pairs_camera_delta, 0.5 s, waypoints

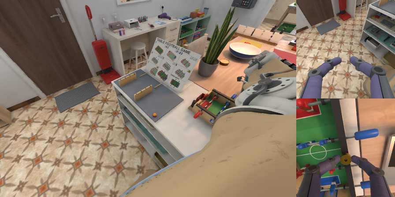R 571 16 732, 0 67 74, 87 -36 33, 21, tips 0 -19 146, 0 19 147. L -544 312 308, -7 -14 99, 100 -7 6, 17, tips 0 17 146, 0 -17 146. Base. Head -40 48. Camera 654, 0 -67 -74

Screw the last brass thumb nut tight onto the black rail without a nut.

R: position x=+1 y=+0 z=-1 rotation rx=+0.2 ry=-40.7 rz=-45.2 grip=+11 thumb thumb_x=+0 thumb_y=-5 thumb_z=+0 index index_x=+0 index_y=+5 index_z=+0 | L: position x=+0 y=+0 z=+0 rotation rx=+0.1 ry=+0.0 rz=+0.0 grip=+1 thumb thumb_x=+0 thumb_y=+0 thumb_z=+0 index index_x=+0 index_y=+0 index_z=+0 | base forward=+0 left=+0 turn_left=+0.0
